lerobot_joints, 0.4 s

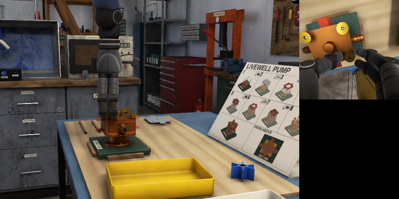R joints 125 18 -119 133 -55 13 -43, 518 -10 136, 0 0 -100, -45 -89 0, 27, tips 0 -26 177, 15 24 178, -15 24 178. Torso joints 655. Base. Camera 152 -927 331, 47 87 -16, 88 -47 1
{"j1.pos": 125.3, "j2.pos": 17.8, "j3.pos": -119.4, "j4.pos": 132.7, "j5.pos": -55.4, "j6.pos": 13.5, "j7.pos": -42.8, "grip.pos": 18, "thumb_x.pos": 0.0, "thumb_y.pos": -25.6, "thumb_z.pos": 176.8, "index_x.pos": 15.2, "index_y.pos": 24.1, "index_z.pos": 177.9, "middle_x.pos": -15.2, "middle_y.pos": 24.2, "middle_z.pos": 178.0, "t1.pos": 654.9, "forward.pos": 0.0, "left.pos": 0.0, "turn_left.pos": 0.0}

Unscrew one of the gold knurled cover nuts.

{"j1.pos": 124.1, "j2.pos": 18.4, "j3.pos": -118.0, "j4.pos": 132.7, "j5.pos": -57.3, "j6.pos": 13.1, "j7.pos": 1.3, "grip.pos": 18, "thumb_x.pos": 0.0, "thumb_y.pos": -25.6, "thumb_z.pos": 176.7, "index_x.pos": 15.2, "index_y.pos": 23.9, "index_z.pos": 178.2, "middle_x.pos": -15.2, "middle_y.pos": 24.3, "middle_z.pos": 177.9, "t1.pos": 655.4, "forward.pos": 0.0, "left.pos": 0.0, "turn_left.pos": 0.0}
